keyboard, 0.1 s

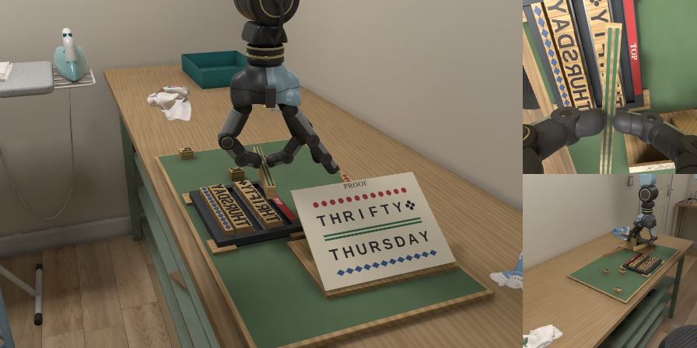R 8 352 814, 0 100 -1, 99 0 14, 7, tips 0 -17 158, 30 103 172, 0 13 160, -30 112 167. Camera 484, 0 41 91, 100 -1 0

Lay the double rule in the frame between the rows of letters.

> a10 f15 w8 q3 x7
